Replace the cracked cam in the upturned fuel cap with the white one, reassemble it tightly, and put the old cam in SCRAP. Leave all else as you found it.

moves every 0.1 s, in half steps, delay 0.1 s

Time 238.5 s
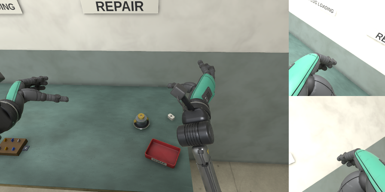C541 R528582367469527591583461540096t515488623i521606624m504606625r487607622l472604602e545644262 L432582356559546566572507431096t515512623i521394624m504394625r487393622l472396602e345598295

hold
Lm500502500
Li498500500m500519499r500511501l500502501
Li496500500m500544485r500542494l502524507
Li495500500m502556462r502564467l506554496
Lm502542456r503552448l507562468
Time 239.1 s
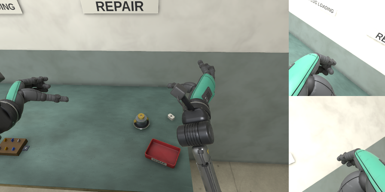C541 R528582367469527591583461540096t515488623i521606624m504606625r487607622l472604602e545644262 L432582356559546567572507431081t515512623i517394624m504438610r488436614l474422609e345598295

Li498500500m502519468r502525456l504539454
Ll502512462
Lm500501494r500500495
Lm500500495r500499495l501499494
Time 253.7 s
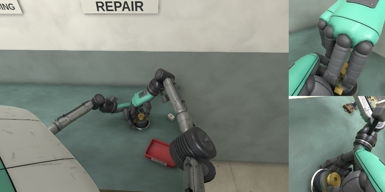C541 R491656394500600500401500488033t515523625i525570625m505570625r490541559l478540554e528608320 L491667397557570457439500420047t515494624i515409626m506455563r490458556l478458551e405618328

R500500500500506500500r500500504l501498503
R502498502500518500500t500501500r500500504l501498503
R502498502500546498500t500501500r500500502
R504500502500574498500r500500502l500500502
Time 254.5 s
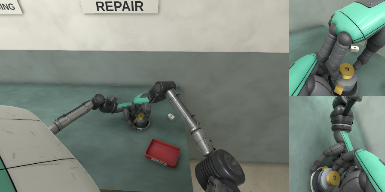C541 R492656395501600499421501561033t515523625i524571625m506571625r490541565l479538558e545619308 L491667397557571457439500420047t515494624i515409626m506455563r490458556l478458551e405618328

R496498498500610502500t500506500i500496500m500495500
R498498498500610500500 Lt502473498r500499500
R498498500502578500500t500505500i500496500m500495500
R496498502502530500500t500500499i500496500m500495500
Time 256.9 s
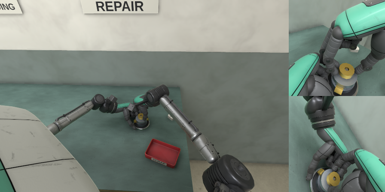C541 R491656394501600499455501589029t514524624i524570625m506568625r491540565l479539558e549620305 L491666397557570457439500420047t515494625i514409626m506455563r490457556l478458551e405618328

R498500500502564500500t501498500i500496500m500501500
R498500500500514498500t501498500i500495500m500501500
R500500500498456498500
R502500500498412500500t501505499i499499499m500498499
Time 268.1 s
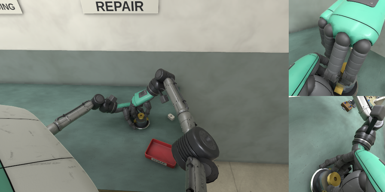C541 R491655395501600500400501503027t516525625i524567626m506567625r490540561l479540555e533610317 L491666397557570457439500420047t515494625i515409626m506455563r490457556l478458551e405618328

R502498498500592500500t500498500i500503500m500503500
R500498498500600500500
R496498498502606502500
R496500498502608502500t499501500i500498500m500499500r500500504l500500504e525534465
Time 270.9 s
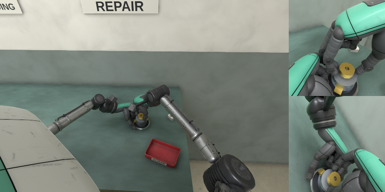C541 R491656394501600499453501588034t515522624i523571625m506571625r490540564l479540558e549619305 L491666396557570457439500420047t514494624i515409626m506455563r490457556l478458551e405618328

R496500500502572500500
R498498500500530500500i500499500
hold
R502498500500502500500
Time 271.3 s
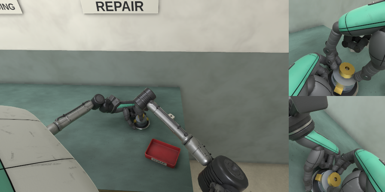C541 R491655394501600500494500600033t515523625i523571625m506571625r490540566l478539559e546622305 L491666397557570457439500420047t515494625i515409626m506455563r490457556l478458551e405618328

R500500500
hold
Rt500503500i500499500m500498500
R500500498500496500500t500505500i500496500m500495500
R500500498500488500500t500505500
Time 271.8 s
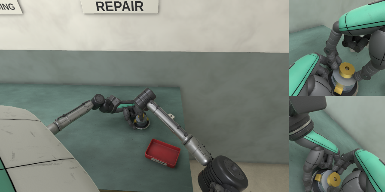C541 R491655394501600500495500600032t515523625i523570625m506571625r490540566l478539559e546622305 L491666397557570457439500420047t515494625i515409626m506455563r490457556l478458551e405618328

R500500500498452500500t499500500i500496500m500495500
R500500500498414500500i500496500m501500500
R502498500500394500500t500502499i500501500m500499500
R502498500500392502500t500509498i500499499m500498499r500500499
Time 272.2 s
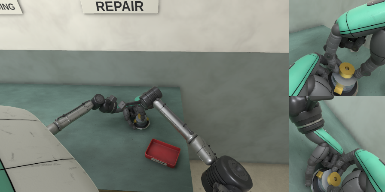C541 R491656394501600499463501593027t515525625i523567625m506566625r490540566l478539559e549620304 L491666397557570457439500420047t515494624i515409626m506455563r490457556l478458551e405618328

R500498500500390502500t501513497i499496499m499494498r500500497l501500497
R498496500500388502500t500515496i499492498m500493497
R498496500500396500500r500500497
R498498500500408500500r500500497l501500498
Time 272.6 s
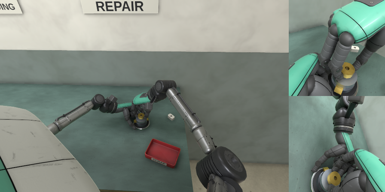C541 R491656394501600499408501539024t516527624i523567625m506566625r490540563l479540557e543616311 L491666397557571457440500420047t515494624i515409626m506455563r490457556l478458551e404618328

R498498498500422500500t500510498i500495499m500495499r500500498l500500498
R498496498500450500500t500504500i500499500m500498500r500500501l500501500
Rt500499500i500501500m500501500l500500501
R500498498500496498500i500502500m500502500
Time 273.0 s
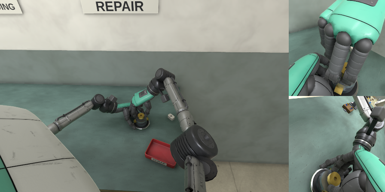C541 R491655395500600500401500486025t515526625i524566625m506566625r490540561l479540555e527606320 L491667397557570457439500420047t515494624i515409626m506455563r490457556l478458551e404618328

R502500498500504498500t500499499i500503500m500503499
R502500500500530500500t500499500i500503500m500503500
R502500502500560500500t501498500i500503500m500503500
R502500500502578500500t501498500e589550451
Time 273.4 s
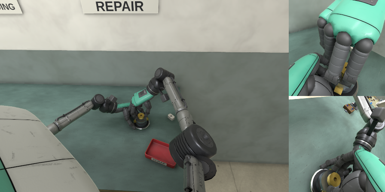C541 R491655395501600499400501492030t515524624i524569625m506569625r490540563l479540556e530608319 L491666397557570457439500420047t515494624i515409626m506455563r490457556l478458551e405618328

R502498498502586500500t500498500i500502500m500502500r500500501l500500501 Lt502473497
R500500498502592500500r500500502l500500502
R498498498502592502500
R498498498500592502500m500501500r500500502l500500502
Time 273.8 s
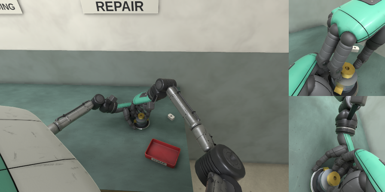C541 R491655395502600500414502550035t516522624i524572625m506572625r490540564l479540557e546616309 L491666397557571457439500420047t515494624i515409626m506455563r490457556l478458551e404619328

R498500498500592502500
R498500500500592500500
R498500500500592500500t499501500
R498498500502570500500t499505500i500496500m500495500
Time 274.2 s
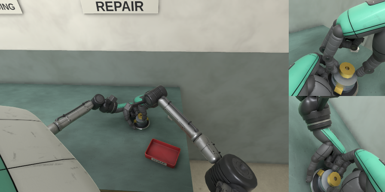C541 R491655394501600499470501595036t516522625i524572625m506572625r490540566l478540559e549620305 L491666397557570457439500420047t515494624i515409626m506455563r490457556l478458551e404619328

hold
R500500500500506500500t500505500i500496500m500495500
R500500500498494500500t501500500i500496500m500495500
R500500500498466500500i500496500m500495500
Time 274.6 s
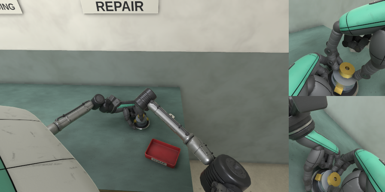C541 R491655394500600500492500600028t515525625i524568625m506568625r490540566l478540559e548621305 L491667397557570457439500420047t515494624i515409626m506455563r490457556l478458551e404619328

R500500500498424500500i500496500m500501500
R502500500500398500500t499502500i499500500m500499500
R502498500500392500500t499508498i500498499m500497498
R502496500500392500500t500513497i499495498m500493498r500500497l501500498 Lt503473497
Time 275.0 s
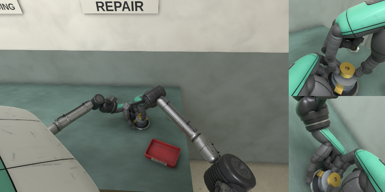C541 R491656394501600499449502586027t516524625i524566626m506567625r490540566l478540559e550619305 L491667396557570457439500420047t515494624i515409626m506455563r490457556l478458551e404619328

R498496500500390502500t501515496i499492498m500493497
R498496500500396502500r500500497l501500497
R498496498500406502500i499492498r500500497
R498498498500416500500t500512497i499493498m500494498l500500498
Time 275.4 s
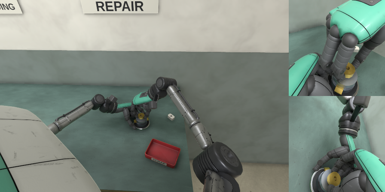C541 R491655395501600499404501527024t516527624i523566625m506565625r490540563l479540557e541614313 L491667397557571457439500420047t516494624i515409626m506455563r490457556l478458551e404619328

R498496498500440500500t500506499i500497499m500497499r500500499l501500500
R498496498500472500500t501500500i500501500m500501500r500500502l500500501
Rt500499500i500502500r500500502
R502498498t500499500i500503500m500502500
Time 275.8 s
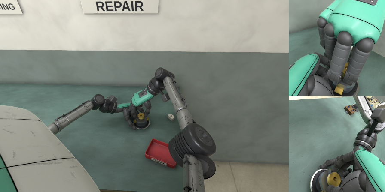C541 R491655395500600499401500484026t516525625i524566625m506566625r490540562l479540556e527605321 L491667397557570457439501420047t516494624i515409626m506455563r490457556l478458551e404619328

R502500498500500498500t500499500i500503500m500503500
Rt500497499i500504500m500504500
R500500500
Rt500498500m500503500
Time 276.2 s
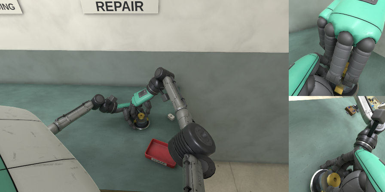C541 R491655394500600499401500484031t516523625i524569625m506569625r490540563l479540557e527605321 L491667397557570457439501420047t516494625i515409626m506455563r490457556l478458551e404619328

Ri500502500m500502500r500500502l500500502
R502500500m500502500
hold
R502500502500520500500r500500501l500500501
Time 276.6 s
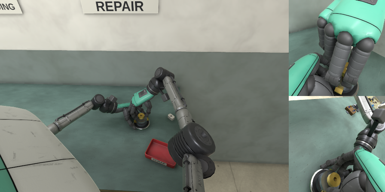C541 R491655395501600499401501484036t516521624i524572625m506572625r490540565l479540558e527605321 L491667397557570457439501420047t516494625i515409626m506455563r490457556l478458551e404619328

R502500502502552500500r500500501
R504498500502574500500e591546453
R502498498500584500500
R498498498500590502500t499500500
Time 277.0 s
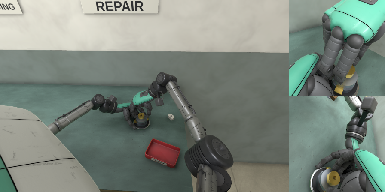C541 R492655395501600500405502530037t516521625i524572625m506572625r490540566l478539559e542613313 L491667397557571457439500420047t515494624i515409626m506455563r490457556l478458551e405618328

R498500498502592502500
R498498498502592500500
R498498498500592500500
R498500498500594502500
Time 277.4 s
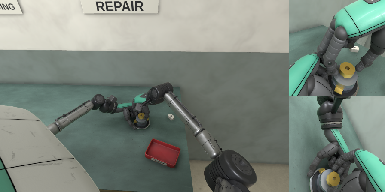C541 R492655394502600500437501577037t515521625i524572625m506572625r490540566l479539559e550616306 L491667397557570457439500420047t515494624i515409626m506455563r490457556l478458551e405618328

R498500500502594502500
R498500500502580500500t500505500i500496500m500496500
R498498500500544500500t500506500m500495500
Ri500496500
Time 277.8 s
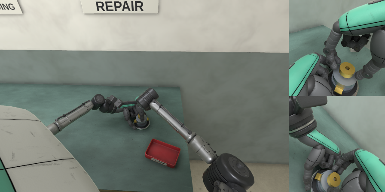C541 R491655394500600500491500600033t515523625i524571625m506570625r490540566l479539559e549619305 L491667396557570457439500420047t515494624i515409626m506455563r490457556l478458551e405618328

R502500500500496500500t500502500i500496500m500495500
R500500500500476500500t500500499i500496500m500495500
R500500500498436498500i500496500m500495500
R502498500498404498500i500496500m500501500
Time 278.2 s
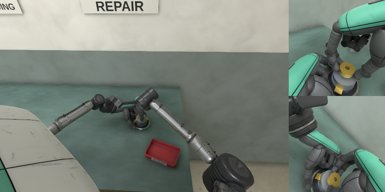C541 R491655394501600500481500598027t515524624i524566625m506566626r490540566l479539559e549619305 L491667397557570457439500420047t515494624i515409626m506455563r490457556l478458551e405618328

R502498500500394500500t500502500i500500499m500499500
R502498500500392502500t500508499i499498499m500497499r500500499
R500498500498390502500t501513498i499494499m500493498r500500497l500500497
R498498498498392502500t500514497i499491498m500493497l501500497
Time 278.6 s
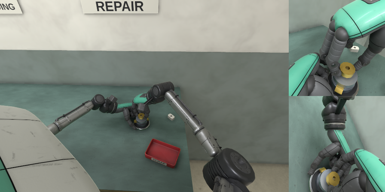C541 R492655395502600499418502558025t516526624i524567625m506564625r490540565l479539559e549616307 L491667396557571457439501420047t516494625i515409626m506455563r490457556l478458551e404619328

R498498498500402502500t500512497r500500497
R498500498500412500500t500513497i499490497m499492497r500500497l501501498 Lt501473497
R498498498500432500500t500507499i499495499m500496499r500500499l500500499
R500498496500464500500t500501500i500500501m500500501r500500501l500500501
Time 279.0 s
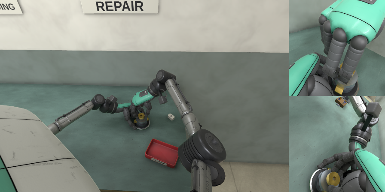C541 R491655395500600499400500494023t515526624i524566625m506563625r491540561l479540556e533609318 L491667397557570457439501420047t516494625i516409626m506455563r490457556l478458551e404619328

R502500498500488500500t501500500i500502500m501502500
R502500498t501499500i500503500m500502500l500500501
R502500500500514498500t501498499i500503499m500502499
R502500502500544498500t501498500i500503500m500503500
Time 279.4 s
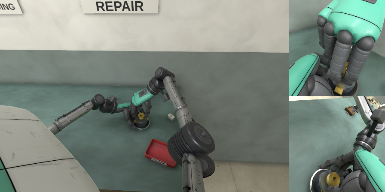C541 R491655395500600499401500484028t515524625i524568626m506566626r491540563l479540557e526604321 L491667396557570457439500420047t516494624i515409626m506455563r490457556l478458551e404619328

R502500500500568500500t500496500i500504500m500507500r500500501l500500501e591544457
R504500498502582500500t500498500m500506500r500500502l500500502
R502500498502590500500
R500498500502592500500r499500502
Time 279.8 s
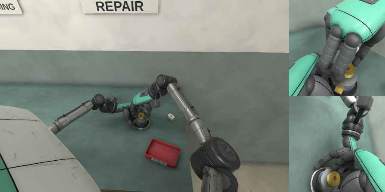C541 R492655395502600499409502541036t515521624i524572626m506572625r491540564l479540558e545613311 L491667397557571457439500420047t515494624i515409626m506455563r490457556l478458551e404619328

R498498500502592502500l500499501
R498498498502592502500
R496500498500592502500
R498500500500592502500
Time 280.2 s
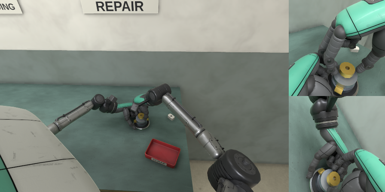C541 R491655394501600499453501588036t515521624i524573626m506573625r490540566l478539559e552616305 L491667397557570457439500420047t515494624i515409626m506455563r490457556l478458551e404619328

R498500500500588500500
R498498500502558500500
hold
hold
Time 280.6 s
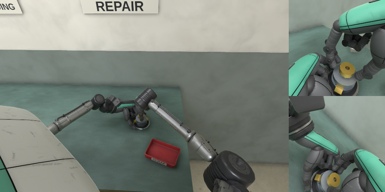C541 R491655395500600501493499600036t515521624i524573626m506573625r490540566l478539559e549617306 L491667397557570457439500420047t515494624i515409626m506455563r490457556l478458551e404619328

hold
R502500498t500504500i500494500m500495500
R502502498498498500500
R500502498498494500500i500494500m500495500
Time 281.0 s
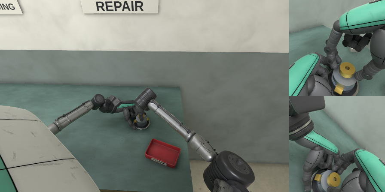C541 R491655394500600500493500600032t516523624i524570626m506570625r490540566l478539559e549618306 L491667397557570457439500420047t515494624i515409626m506455563r490457556l478458551e404619328

R500500500500486500500t499503500i500494500m500495500
R500498500500452500500t499503500i500499500m500495500
R502498500500416500500t500499500m500495500
R502498500500400500500t500502500i499496499m500499499e512474502
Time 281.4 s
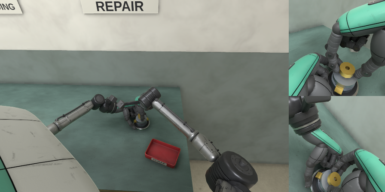C541 R491656394501600499461501592026t515525624i524567626m506565626r490540566l478539559e552616305 L491667396557570457439500420047t515494624i515409626m506455563r490457556l478458551e404619328

R502498500500398500500t500508498i499492498m500497498r500501499l501501499
R500496500500396500500t501514497i499490498m500495498r500500497l501501497
R498498498498394502500t500514496i499490497m500494498
R498498498500398502500t501513497r500500497
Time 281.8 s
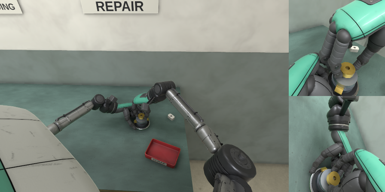C541 R492655394501600499409502542024t515527624i524566626m506564625r490540563l479540557e546612311 L491667396557570457439500420047t515494624i515409626m506455563r490457556l478458551e405618328

R498498498500408500500i498489497r500500497l501500498
R500498498500418500500t502511498i499491498m500496498l500500498
R500498498500444500500t501505499i500497499m500498499r500500499l500500499
Rt500500499i500501500m500501500r500500502l500500501
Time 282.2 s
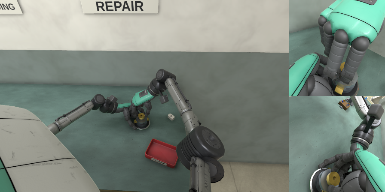C541 R491655395500600500401500487024t514526624i524565626m506564625r490540561l479540555e529605320 L491667396557570457439500420047t516494624i516409626m506455563r490457556l478458551e405618328

R502498498500494498500t500499500i500502500m500502500r500500502
R504498498500502498500t500499500i500502500m500502500
R504500500500526498500t500499500i500503500m500502500
R504500502500558498500t501497500i500505500m500505500l500500501
